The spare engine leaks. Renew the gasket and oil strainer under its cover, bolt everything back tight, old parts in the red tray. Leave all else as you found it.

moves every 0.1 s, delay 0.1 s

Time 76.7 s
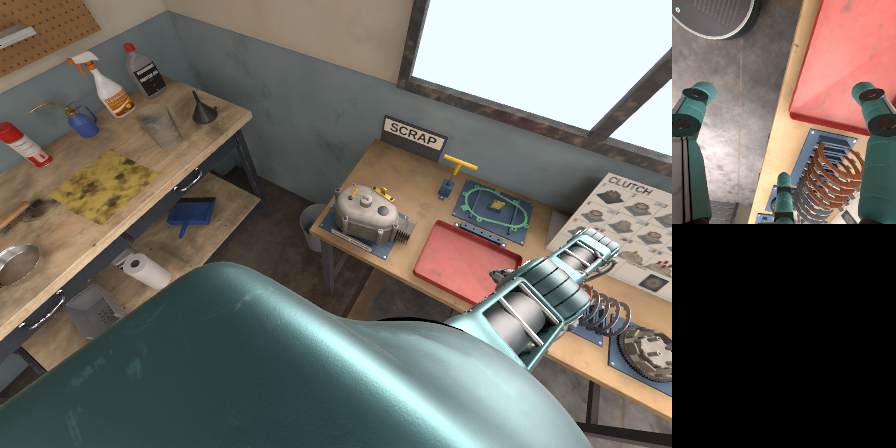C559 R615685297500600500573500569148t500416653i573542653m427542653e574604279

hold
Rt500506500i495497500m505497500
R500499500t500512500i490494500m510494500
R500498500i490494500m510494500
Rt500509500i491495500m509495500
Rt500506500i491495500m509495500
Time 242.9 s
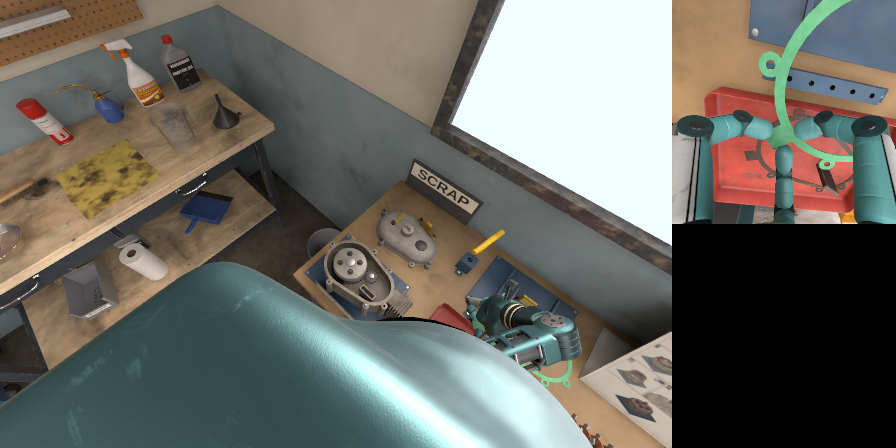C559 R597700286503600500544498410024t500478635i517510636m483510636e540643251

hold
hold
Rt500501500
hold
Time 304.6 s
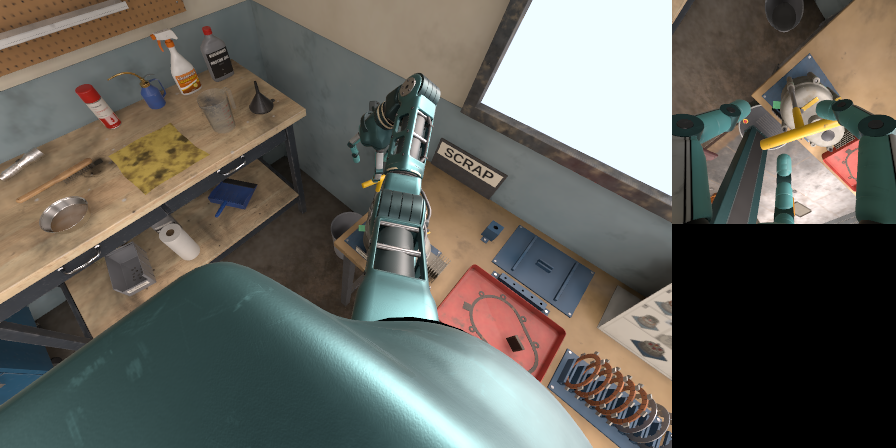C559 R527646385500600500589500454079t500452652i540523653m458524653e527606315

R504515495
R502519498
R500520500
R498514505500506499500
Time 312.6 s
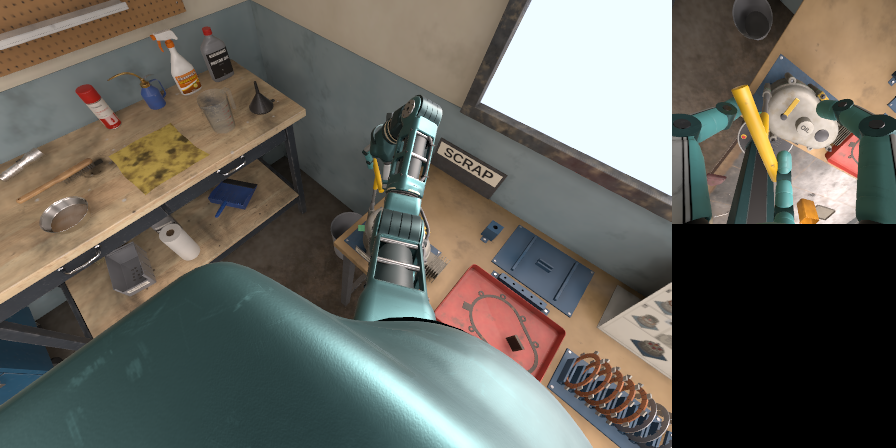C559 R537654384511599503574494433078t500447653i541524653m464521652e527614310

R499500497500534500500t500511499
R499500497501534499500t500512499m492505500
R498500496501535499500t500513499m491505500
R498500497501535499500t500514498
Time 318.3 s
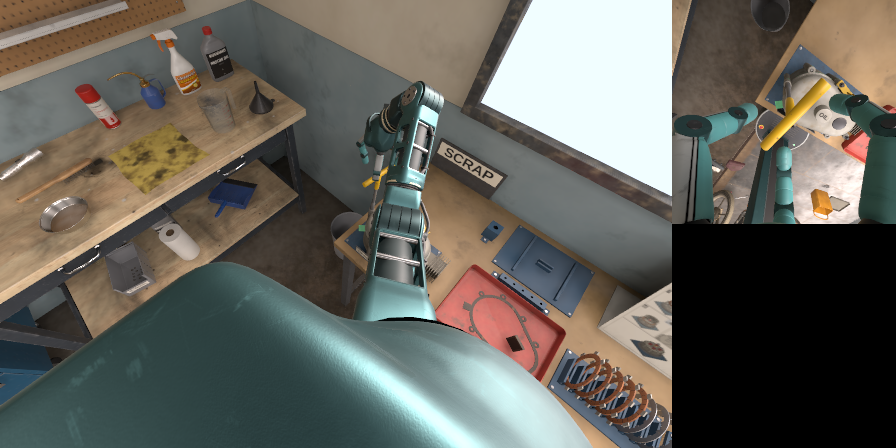C559 R530647383500600500571500430072t500461653i550529652m468518652e527611311

R507500495499511500500t500506500i489494500
Rt500506500i490494500
Ri490494500
Ri489494500
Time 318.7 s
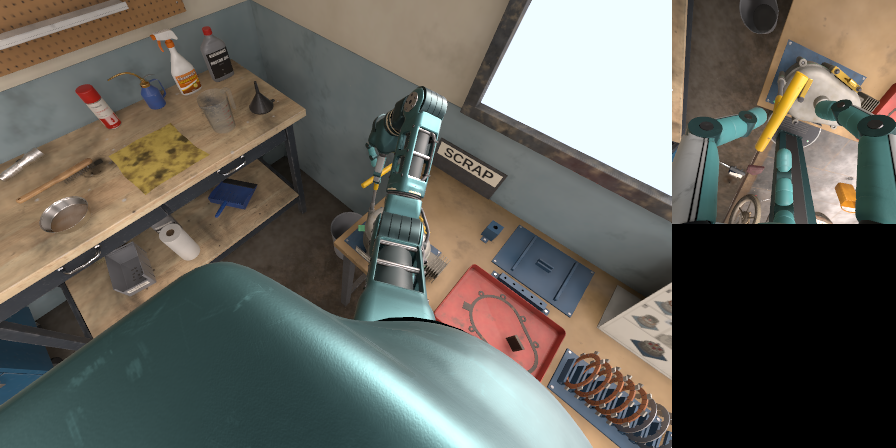C559 R533646381500600500560500420058t500471653i538522653m466520652e527615309

Ri489494500
Rt500501500m501500500
Rt500510496i490494496m513492496
Rt500500499i498499500m502499500
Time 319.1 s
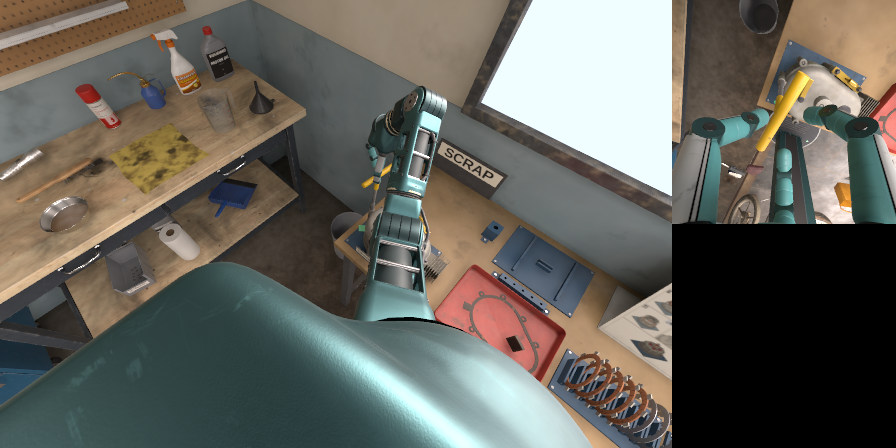C559 R533647381500600500561500420048t500473653i527516653m466519652e527615309

Rt500498500i498499500m505497500
Ri500500502m501499502
hold
Rm504498500
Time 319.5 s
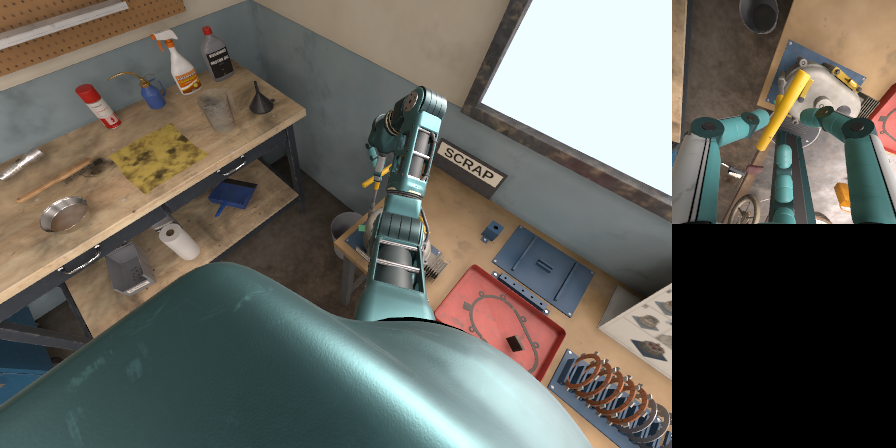C559 R533647381500600500561500420041t500473652i524514652m473516652e527615309

Rt500507498i490494496m509495497
R500502499501499500500t500500501i500500499m501499500
R500510499501498500500i501501500m501500500
R500519499501498499500t500496501
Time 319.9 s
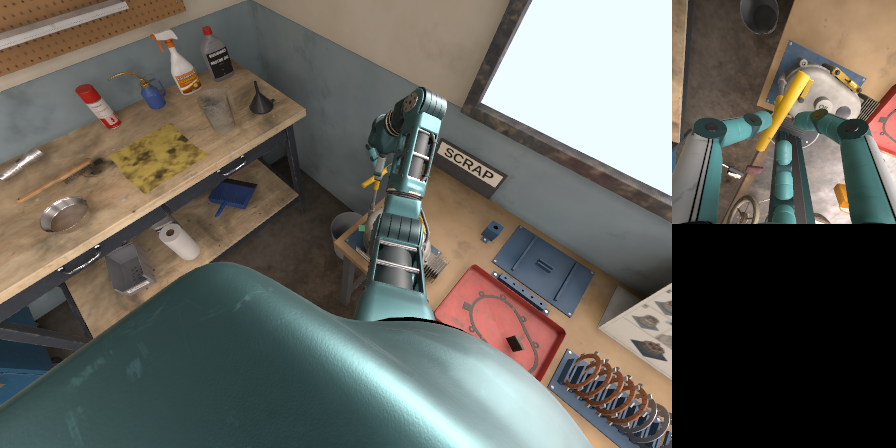C559 R533647381500600500561500421032t500475652i520511651m478513651e527615309

R500526500
R499529501500499500500t500505500i497498501m503498501
R498531502t500505500i492495500m508496500
R498528503t500505500i496498500m505497500
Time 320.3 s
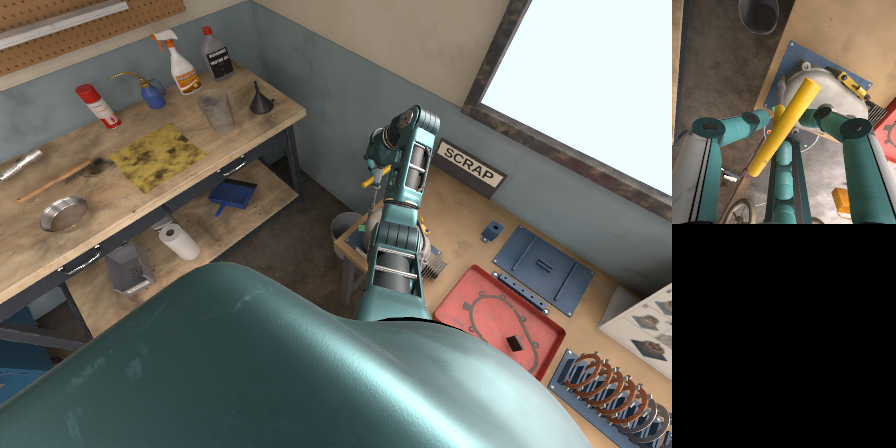C559 R532658381500600500563500422034t500475653i522513653m478513652e526618306

R498523502t500505500i495497500m505497500
R498516502t500505500i497498500m503498500
R499508501t500507497i491495496m508495496
Rt500501500i499499500m501499500
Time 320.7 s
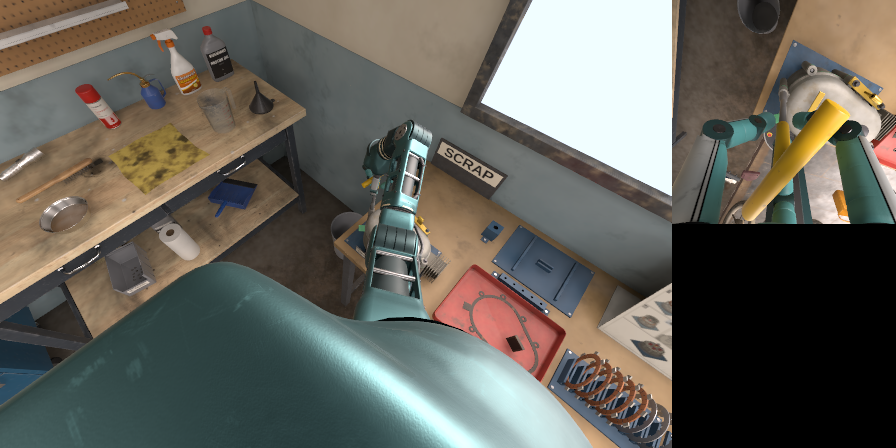C559 R531667382500600500563500422021t500481653i516509653m484509652e525619305

Rt500506498i493496497m507496497
Rt500512495i485491492m515491492
Rt500525485i471483477m529483477
Rt500529479i466480468m534480468
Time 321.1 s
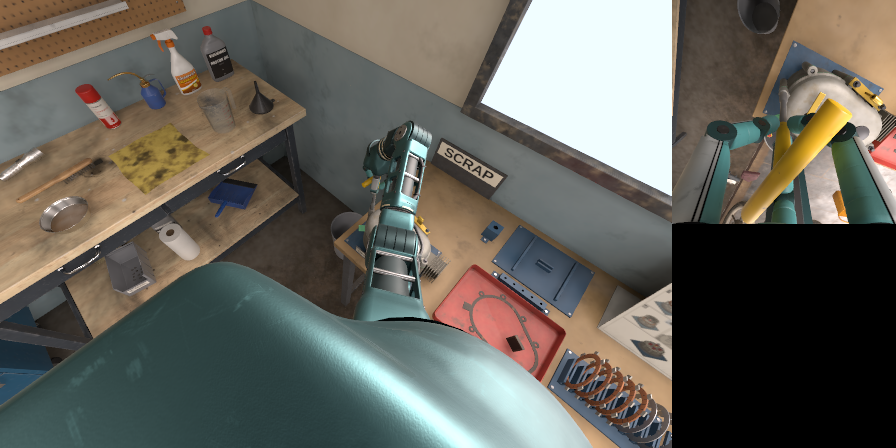C559 R532667382500600501563500422009t500486651i510506650m489506650e525620305

Rt500528480i467481469m533481469
Ri468482471m532481471
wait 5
R500498500
hold
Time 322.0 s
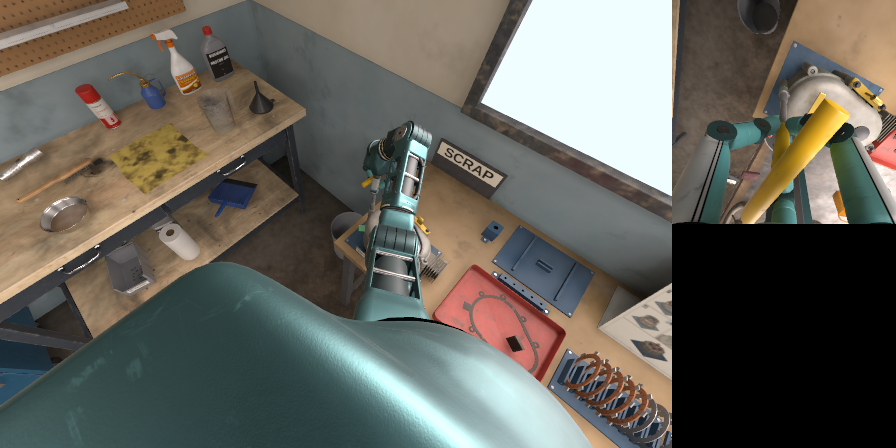C559 R532667382500600501563500422007t500487650i509505649m490506650e525620305

hold
hold
R500490500
R501479500
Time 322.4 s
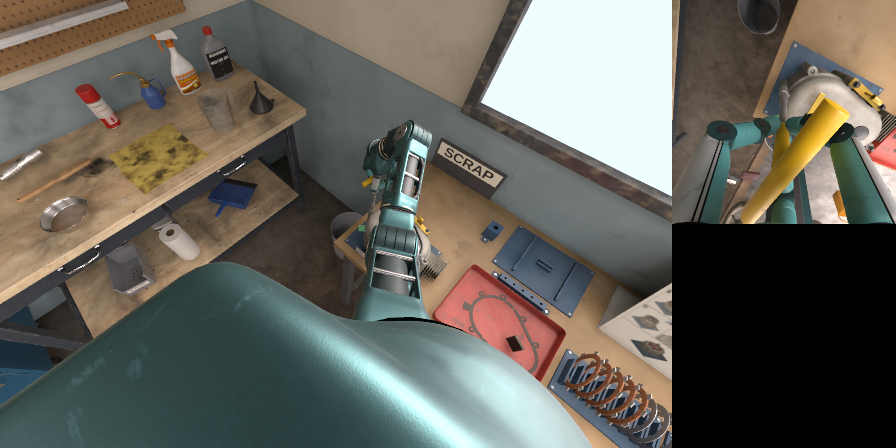C559 R532667382500600500563500422007t500487650i509505649m490506650e525619305

R503469500
R507466498499499500500
R522474495500496500500
R539486492500493500500
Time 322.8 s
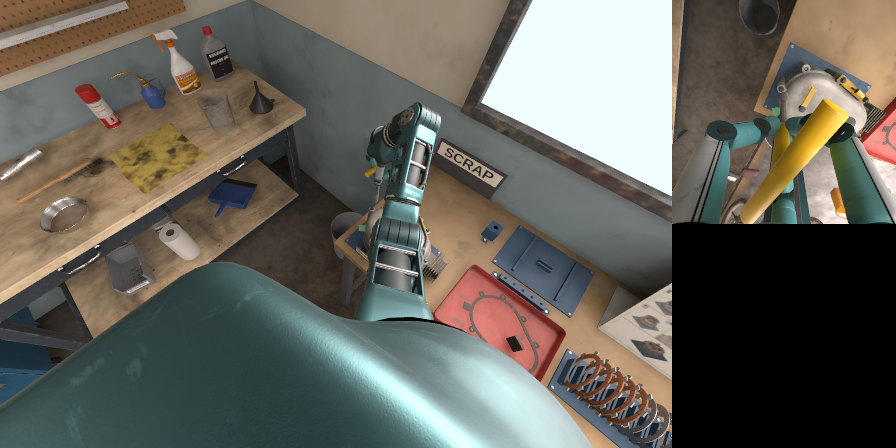C559 R534654382500600500564500423007t500487650i509505649m490506650e527617307

R548496490500492501500
R550498490500492501500
R546499490499492500500
R539499492500493500500
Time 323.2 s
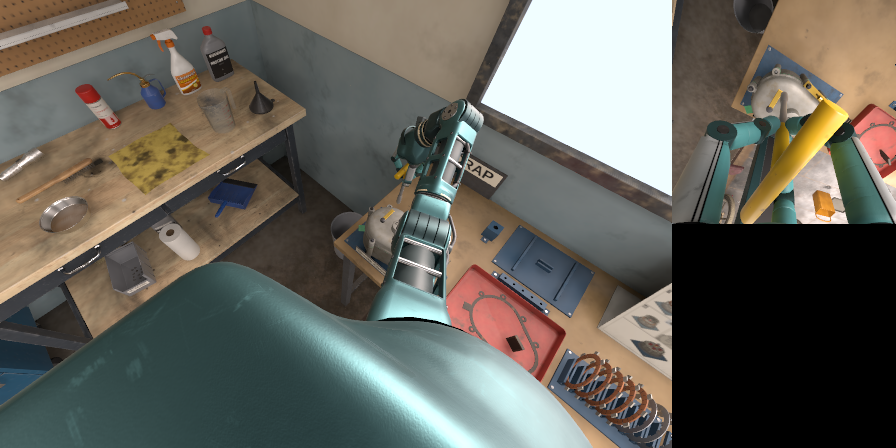C559 R553653378500600501572501431007t500487650i509505649m490506650e537612307

R528501494500495500500i469482472m532480471
R519503496500496499500m532480471
R510502498m532480471
Rm532480471
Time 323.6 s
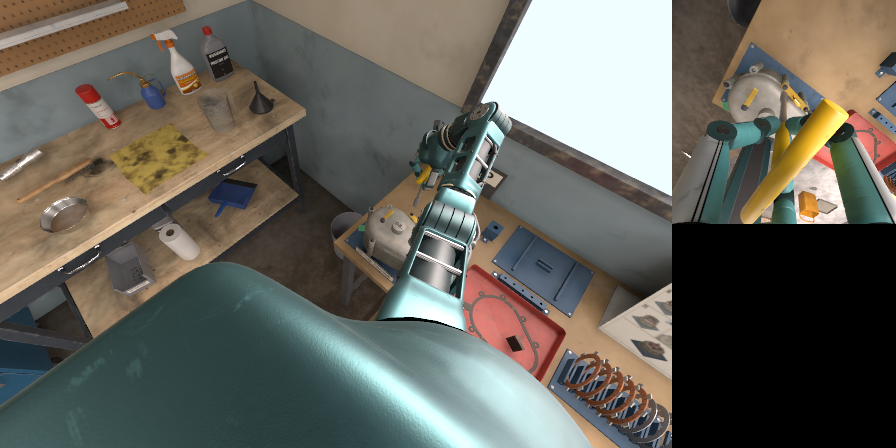C559 R564653375500600500577500436007t500487650i509505649m490506650e545606307

Rm532480471
Rm532480471
Rm532480471
Rm532480471
Rm532480471
Rm531480471
Rm531480471
R499500499m531480471
Rm531480471
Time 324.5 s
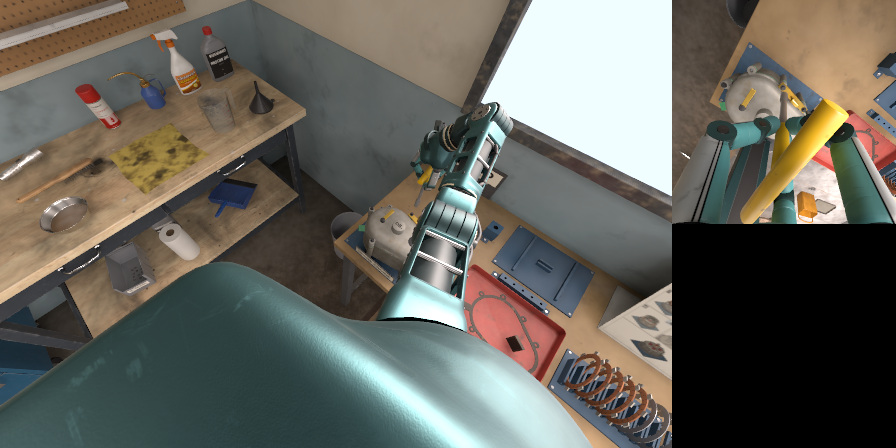C559 R565654375500600500577500436007t500487650i509505649m490506650e545605307

Rm531480471
R500504500500500501500m531480471
R500514500m531480470
R501522500501499501500i470481472m531480470
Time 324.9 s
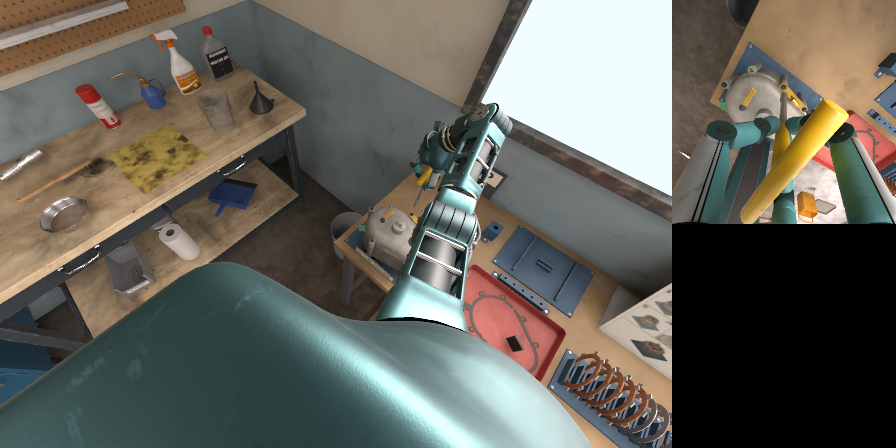C559 R564654375500600500577500436007t500487650i509505649m490506650e545605307

R500523500501499501500i470481472m531479470
R500517500501499501500t500528480i470481472m531479470
R500510500i470481472m531479470
R500505500i470481472m531479470
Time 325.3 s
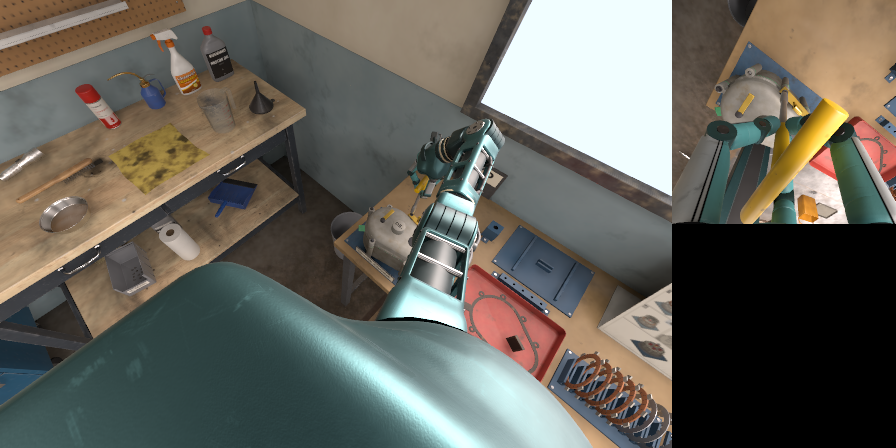C559 R564663375498600501578502437007t500487650i509505649m490506649e546606306

R500503500500500500500i470481472m531479470
R500502499500503500500i470481472m531479470
R500501499500509500500i470481472m531479470
R500501499500513500500i470481473m531479471
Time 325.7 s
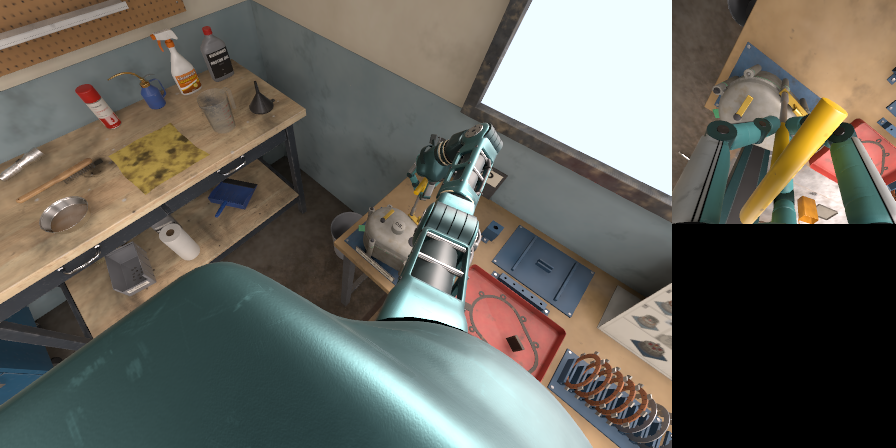C559 R564665376498600501577502436007t500487650i509505649m490506649e546606306

R499501500500514500500i470481473m531479471
R499501500500507500500i470481473m531479471
R500501500500494500500i470481473m531479471
R501501500499485500500i470481473m531479471
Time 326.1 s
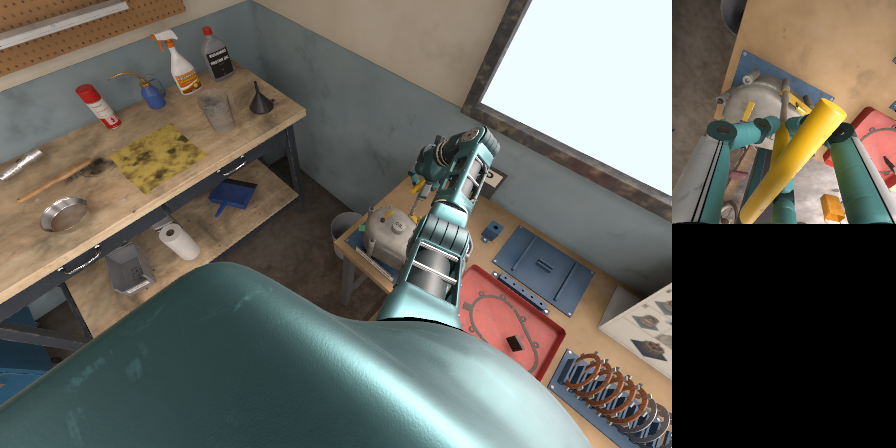C559 R564665376499600502566502425007t500487650i509505649m490506649e544611304

R501501501500481500500i470481473m531479471
R500501501500480500500i470481473m531479471
R501500501500480500500i470481472m531479470
R500498500i470481472m531479470
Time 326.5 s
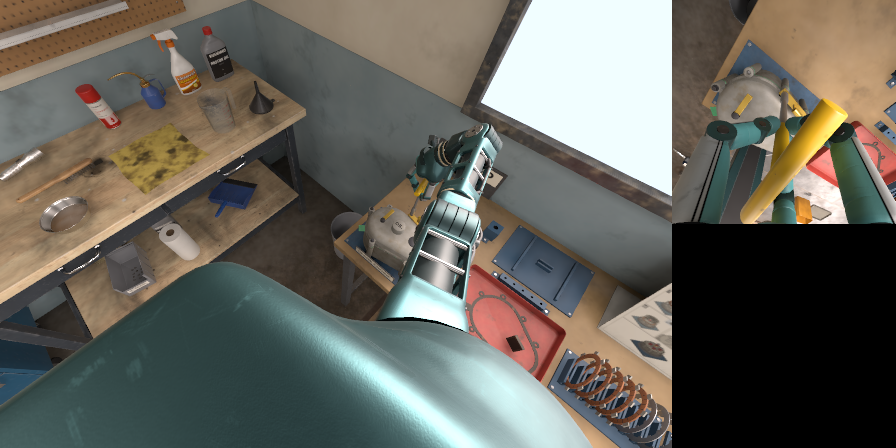C559 R564666375498600501582502443007t500487650i509505649m490506649e547603308

R499497499500501500500i470481472m531479470
R499499499500511501500i470481473m531479471
R499500499500514501500i470481473m531479471
R500501499500512500500i470481473m531479471
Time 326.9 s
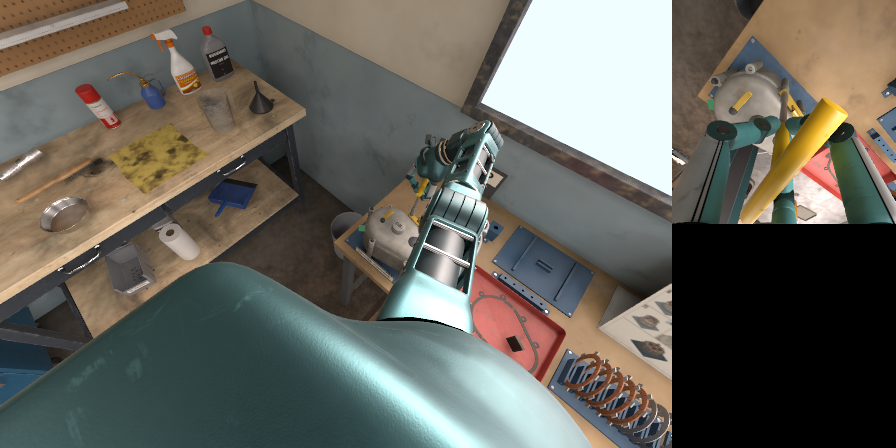C559 R564665375498600501584502446007t500487650i509505649m490506649e547601309

R500502500i470481472m531479470
R500503500i470481473m531478471
Ri470481473m531478471
Ri470481473m531478471
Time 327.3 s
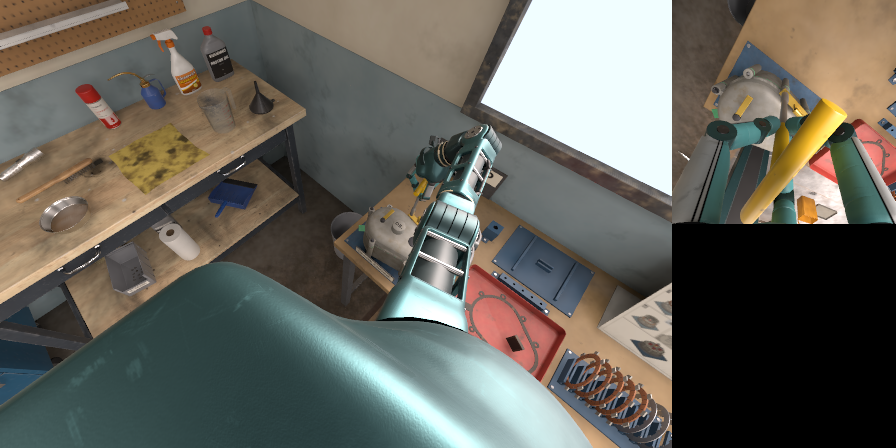C559 R564666375498600501578502438007t500487650i509505649m490506649e546605307

Ri470481473m531478471
Ri470481473m531478471
Rt500515491i483489488m517488487
Rt500499500i499500500m501500500
Ri501500500m499500500
Rt500499500i501501500m499501500
Rt500499500i501501500m499501500
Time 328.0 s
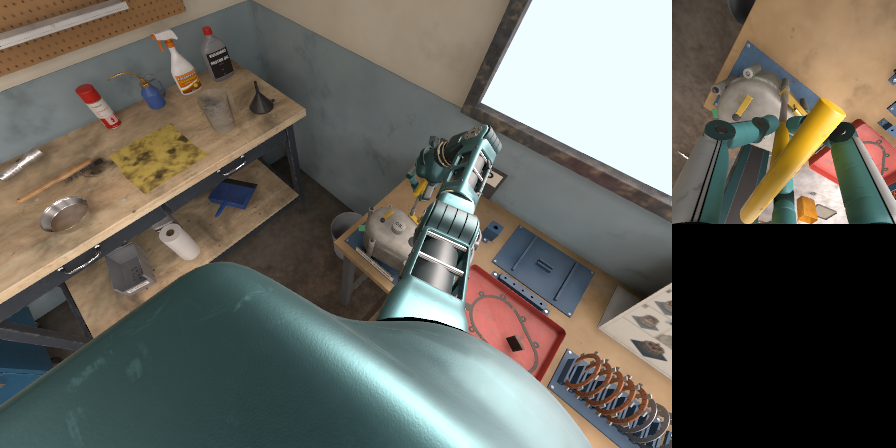C559 R564666375498600501578502438010t500484651i510506650m489507650e546605307

Rt500498500i502501500m498501500
Rt500490501i510506501m491505501
Rt500489501i511506502m490506502
Rt500492501
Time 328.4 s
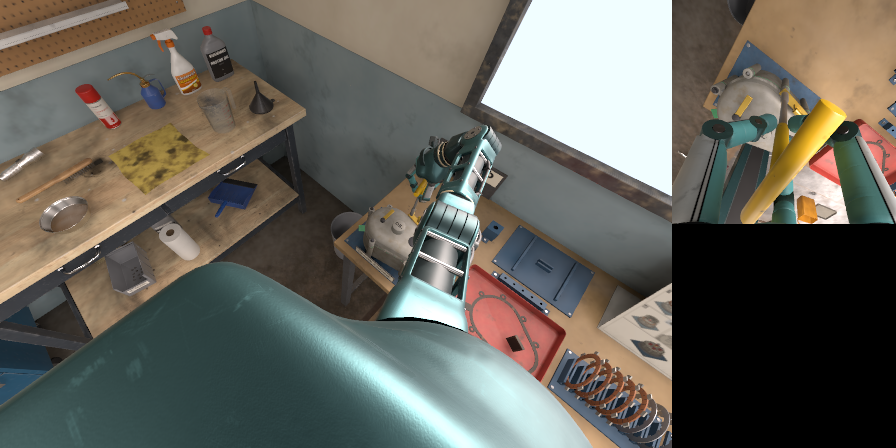C559 R564666375498600501578502438017t500481651i513508650m486508650e546605307

R500499500i505503501
R501494499
R503486498499500499500m499501500
R504477497
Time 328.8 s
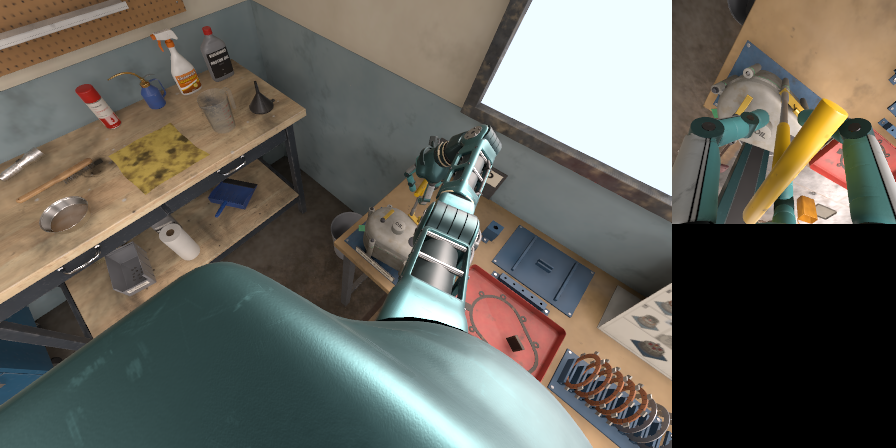C559 R564666375498600501578502438036t500473652i522513652m478513652e546606307

R503470498
R501468499
R500468500i501500500
R502473497500505499500t500504500i497498500m504498500
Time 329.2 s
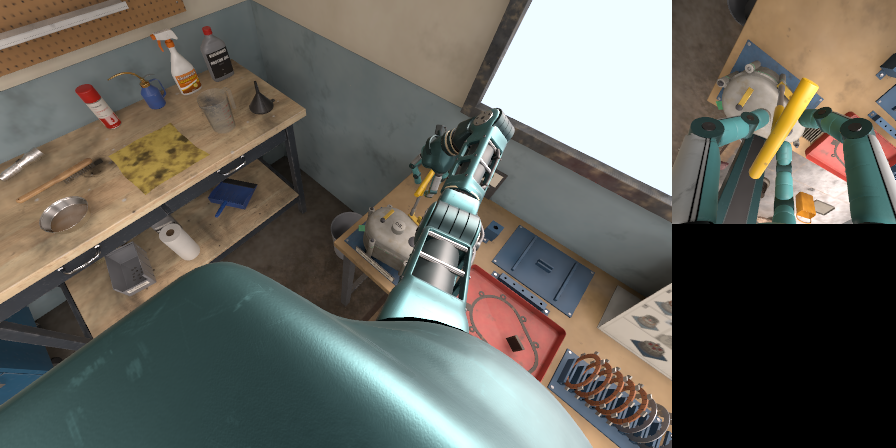C559 R566654374499600500578501438037t500473652i523513652m477513652e547605307

R507481492500512499500
R511493487500518500500
R513502485500519501500t500504500i497498500m504498500
R512509485500515501500t500504500i497498500m504498500
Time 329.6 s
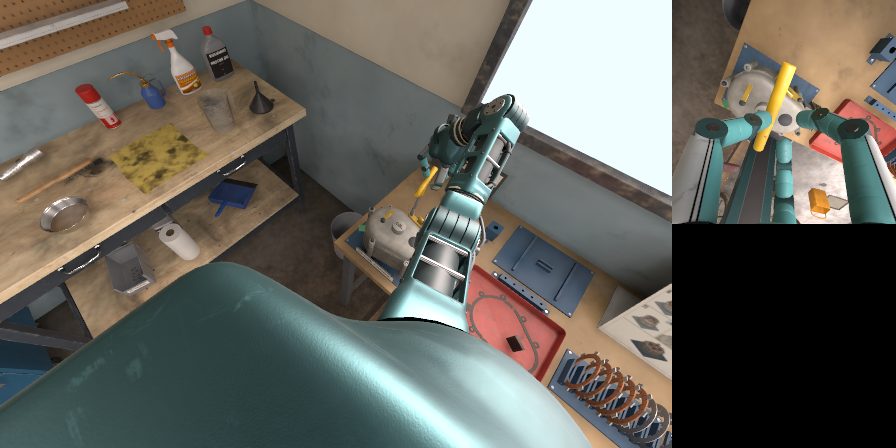C559 R568646371500600501568500427030t500477652i520512652m480512652e547608304

R506513488499508500500i497498500
R500512492t500504500i497498500m504498500
R494507495t500504500i497498500m504498500
R488503495i497498500m504498500
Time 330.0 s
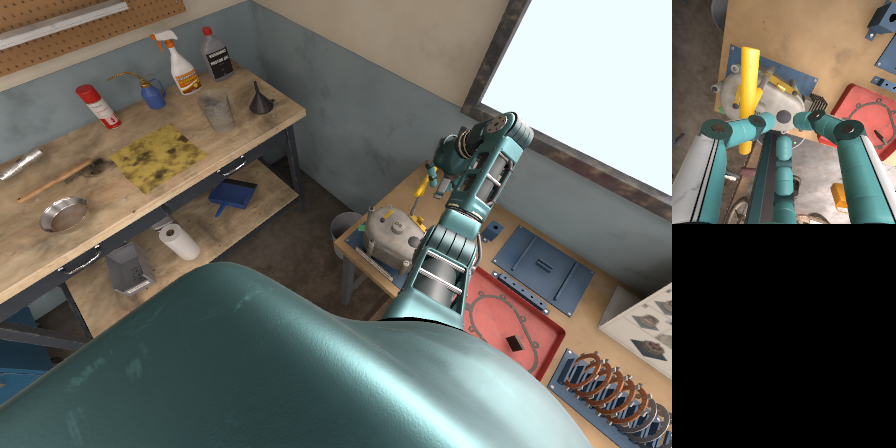C559 R571651367499600500557500418022t500481652i517510652m484509652e546614300

R482501494t500504500i496498500m504498500
R476500497t500504500m504498500
R470500504i496498500m504498500
R470501516t500504500i496498500m504498500
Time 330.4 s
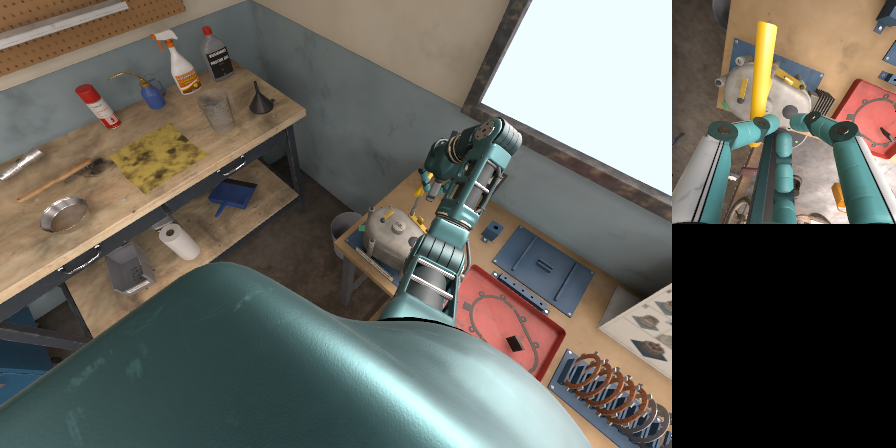C559 R564651365500600500557500418012t500486652i514508652m488507652e542619298

R473500530t500503501i496498500m504498500
R485500539t500503501i496498500m504498500
R502500542t500504500i496498500m504497500
R517500536t500505500i496498500m504498500
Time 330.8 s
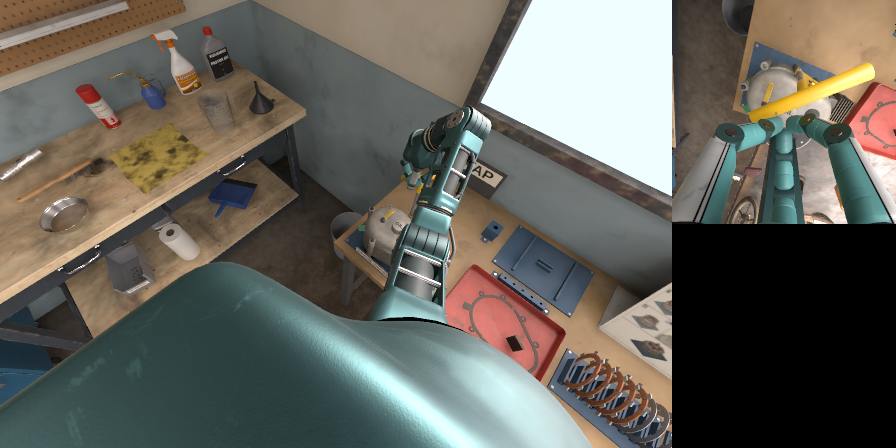C559 R554652375500600499557500418003t500490652i509505652m492505653e538615305

R527499523i496498500
R533500512t500503499i497498499m504498498
R535500499t500505497i494497497m507496496
R537499486t500506497m508495496
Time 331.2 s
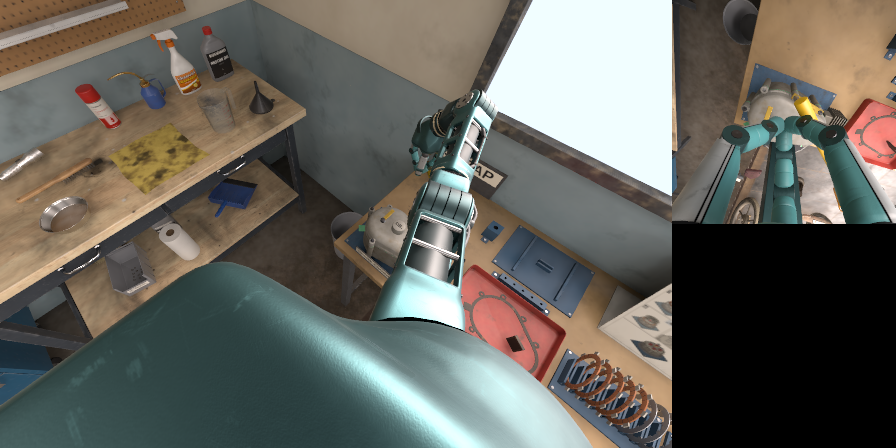C559 R563652386499600499557500418000t500492654i508504653m493504654e544596313

R530500475
R516501469
R504501465m507496496
R489500465
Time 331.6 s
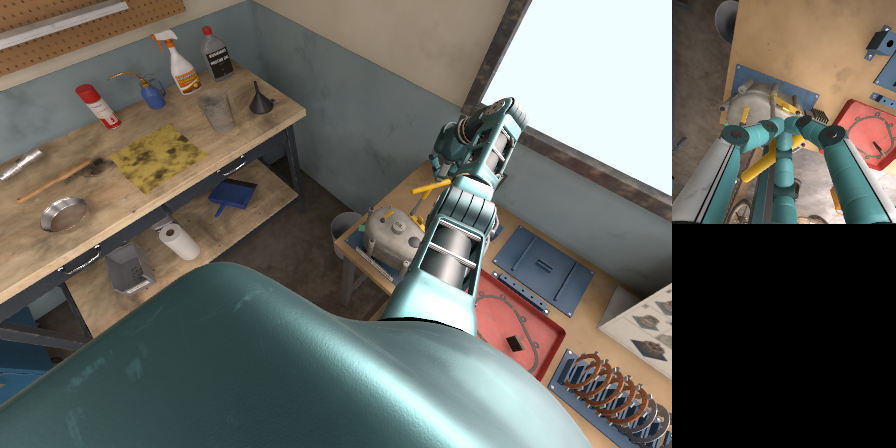C559 R574651378499600500557501418000t500492653i507504653m494504654e549601307

R474500468
R462501481t500505497
R457501497m506496496
R461501517
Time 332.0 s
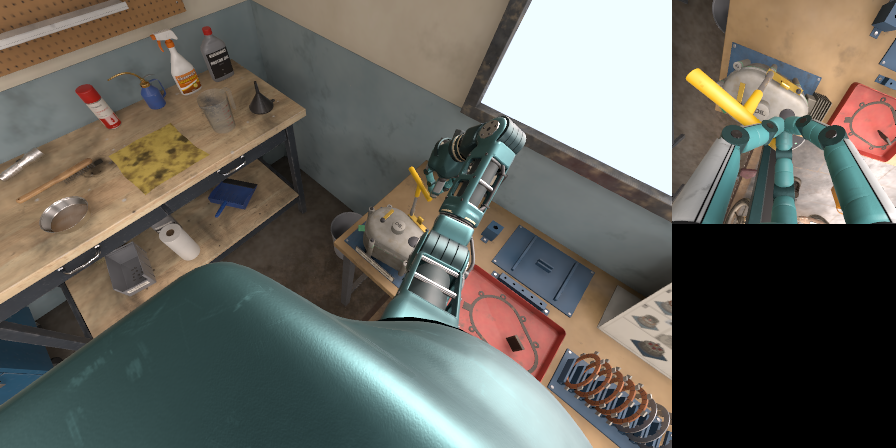C559 R566652366500600501557501418000t500492653i507504653m494504654e543618299

R470501531t500504498
R488500540
R504500541
R518499533
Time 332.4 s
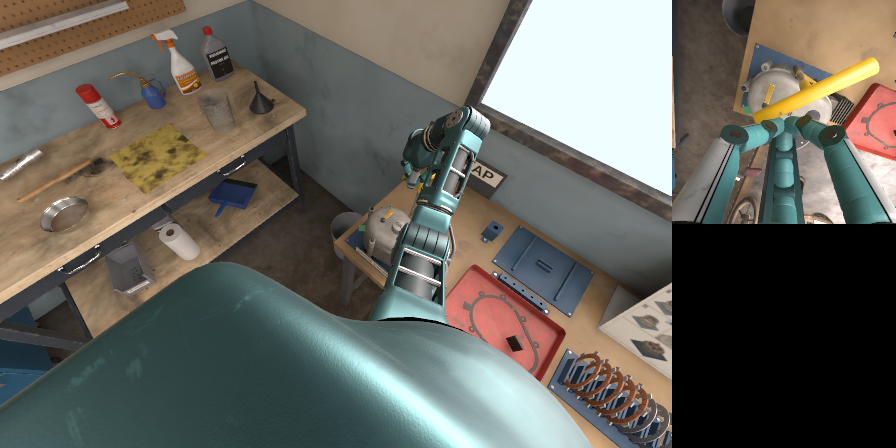C559 R554652376500600499557500418000t500492653i507504653m494504653e538614305

R527499521m506497497
R533499511
R536499497
R537500484
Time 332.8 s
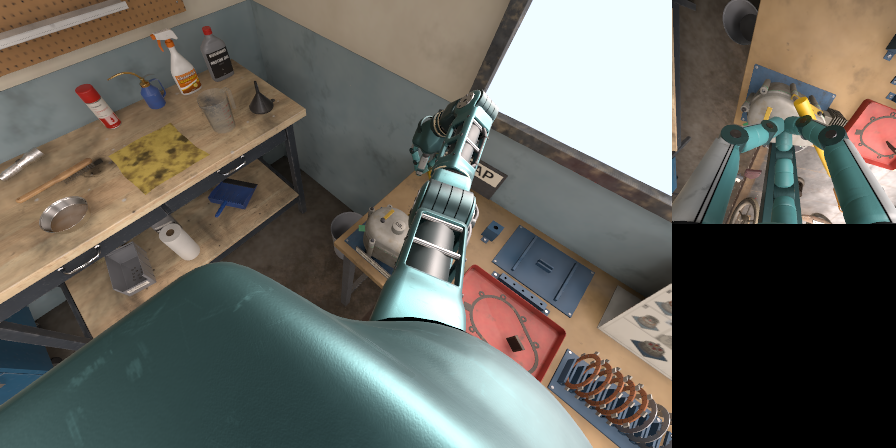C559 R563652386499600499557500418000t500492653i507504653m494504653e544595313

R527502474
R514501470
R502501467
R487500465t500504498
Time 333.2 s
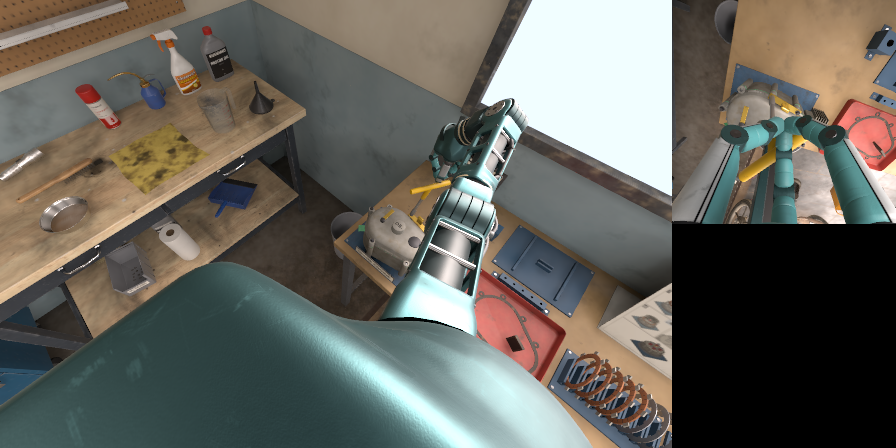C559 R574652377499600500557501418000t500492653i507504653m494504653e549601307

R473500468m505497497
R461501481
R457500499t500503498
R461500518
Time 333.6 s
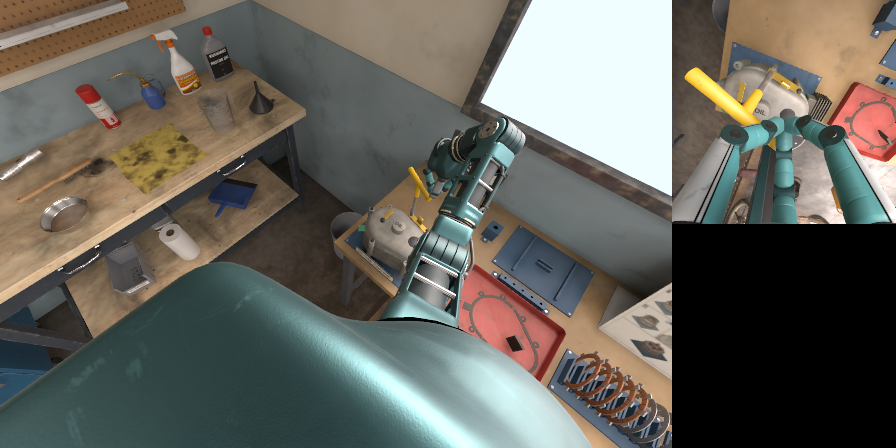C559 R565652366500600501557501418000t500492653i507504653m494504653e543618299

R472500533
R490500542
R506500541
R520500531
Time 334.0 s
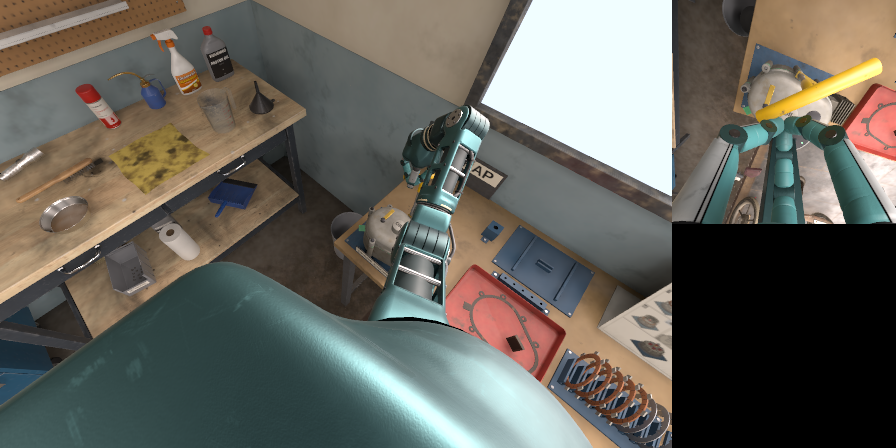C559 R554652377500600499557500418000t500492653i507504653m494504653e538614305

R528500520
R534499509
R538499495
R535500483
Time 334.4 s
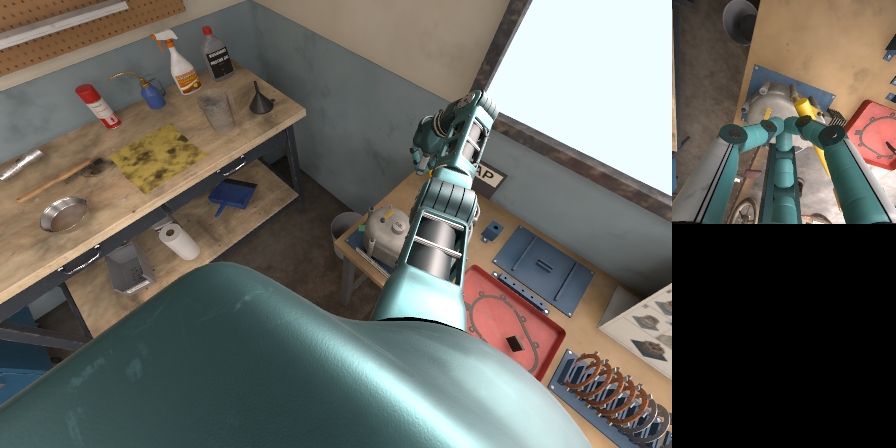C559 R564652386499600499557500418000t500492653i507504653m494504653e544595313

R524501474
R513501469
R500501466
R485500464
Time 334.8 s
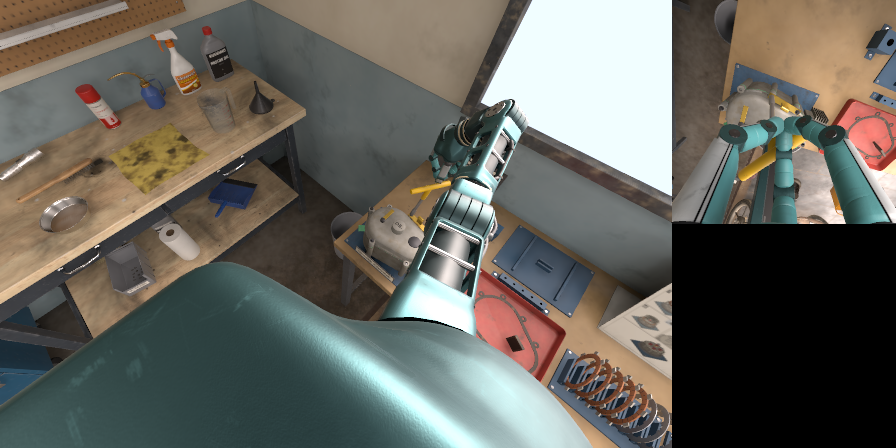C559 R574652377499600500557500418000t500492653i507504653m494504653e549602307

R471500470
R460500483i496497497
R457500503
R461501521
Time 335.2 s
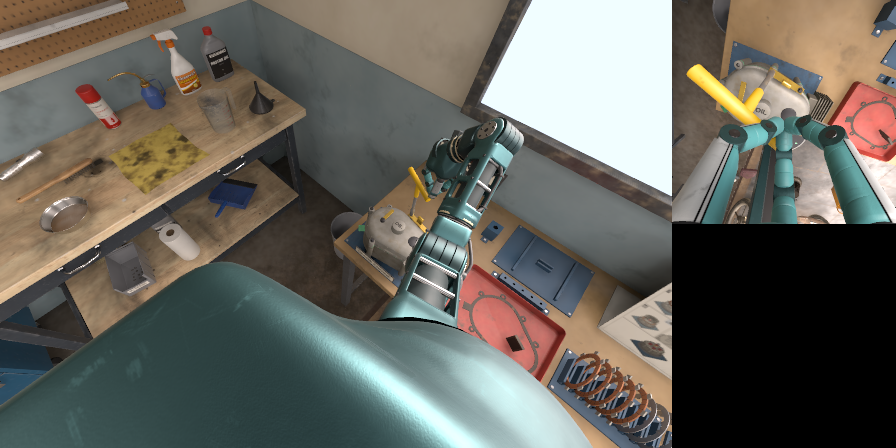C559 R565652365500600501557501418000t500492653i507504653m494504653e543619299

R476501535t500503498
R493500543
R509500539
R521499529
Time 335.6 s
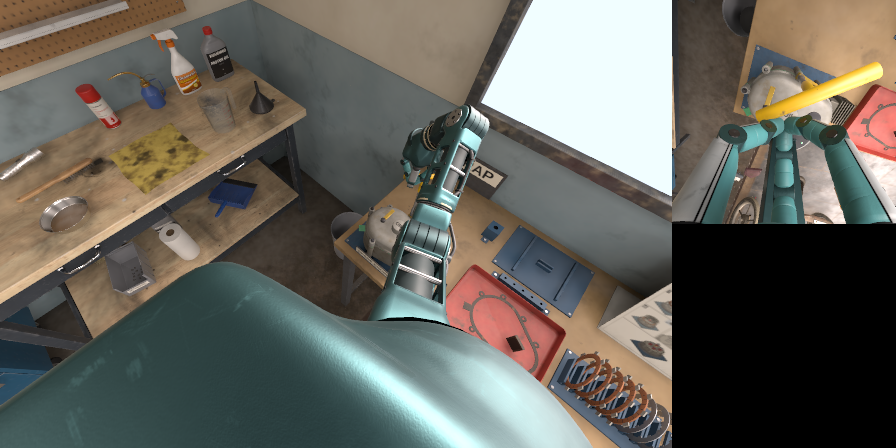C559 R554652377500600499557500418000t500492652i507504652m494504653e538613306

R530499519
R536499506m504498497
R540500492
R533501480
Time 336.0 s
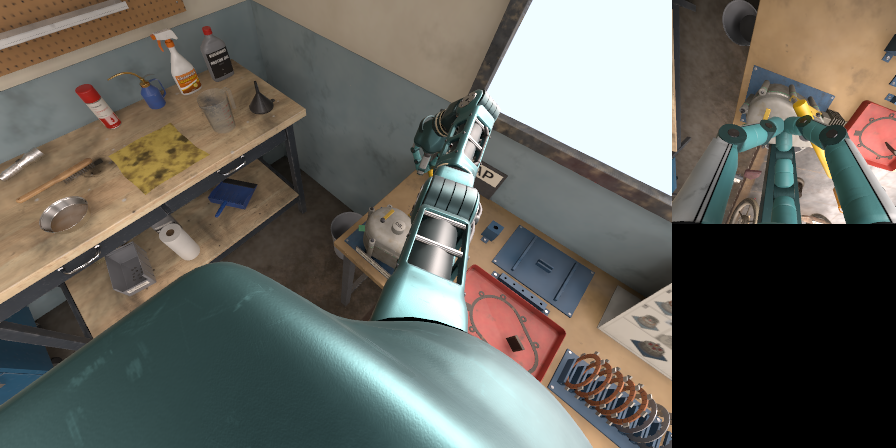C559 R565652386499600499557500418000t500492652i507504652m494504653e545594313

R521500473
R509501467
R495501464
R481501464
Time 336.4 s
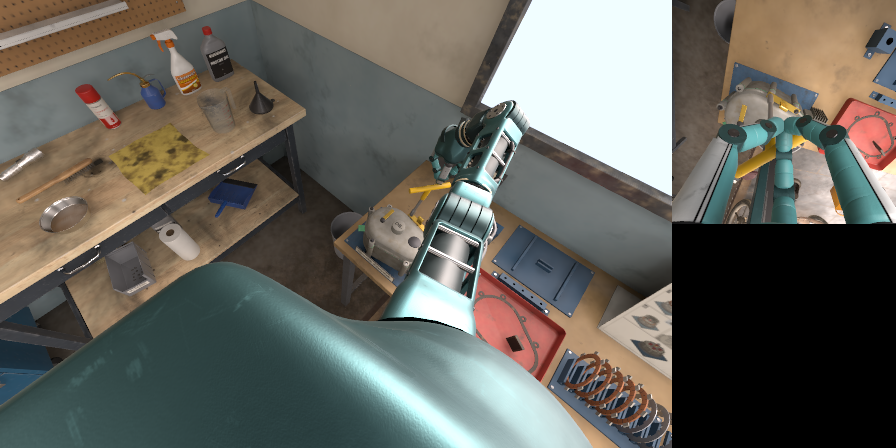C559 R575652376500600500557501418000t500492652i507504652m493504653e549603306

R467501474
R459500489
R458500509
R464501524
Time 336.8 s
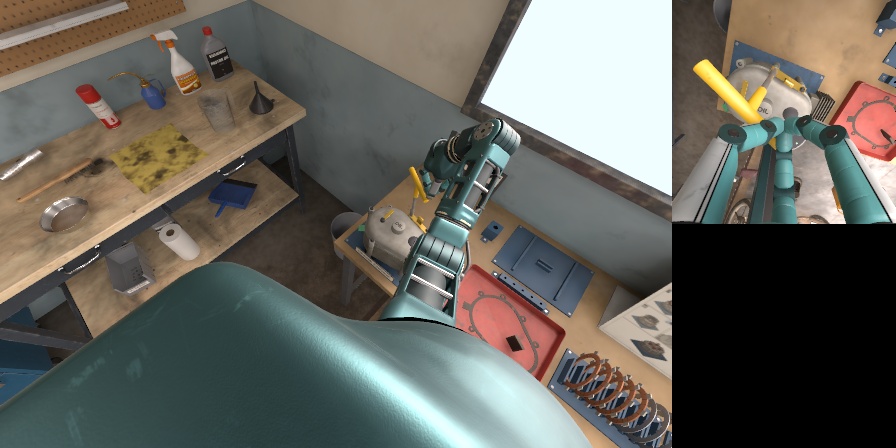C559 R563652366500600501557501418000t500492652i507504652m493504653e542619299

R477501531
R490501528
R497500517t500515491i480489486m520488485
Rt500525482i468481470m533481469
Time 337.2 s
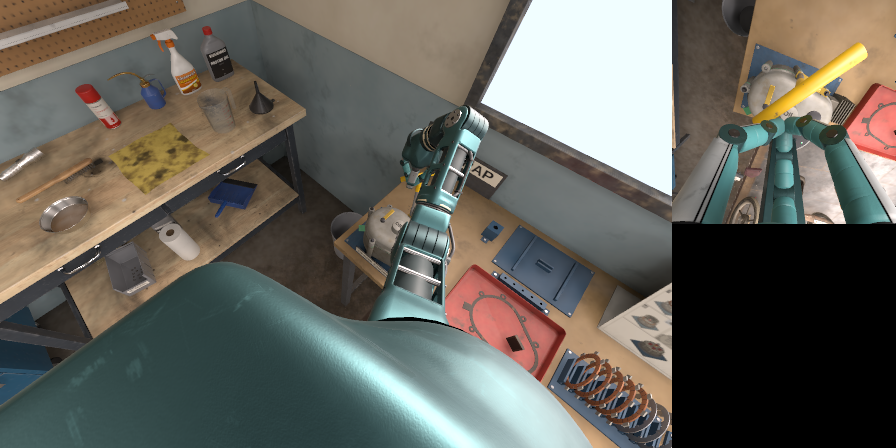C559 R554652376500600499557500418000t500493651i507504652m493504653e537615305

R499500503t500530476i463479461m537479459
Rt500524482i469482471m531482470
Rt500518488i476486480m524486479
R501501503t500511492i484491487m517490487
